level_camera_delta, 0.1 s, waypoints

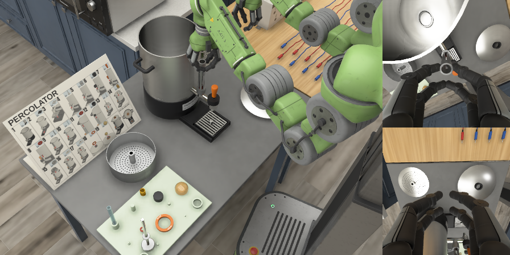R 217 986 1217, 0 100 0, 75 0 -67, 12, tips 19 -14 146, 18 14 147, -18 14 147, -18 -14 146. L 50 940 948, 1 100 1, 97 -1 26, 19, tips 20 17 146, 18 -17 146, -18 -6 142, -18 5 142. Base. Camera 1256, 1 81 59, 100 -1 0

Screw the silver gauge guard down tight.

R500500499t500500500i500500500m500500500 L495500498499531500486t499484493i500522490m500513494r500487494 B501500500
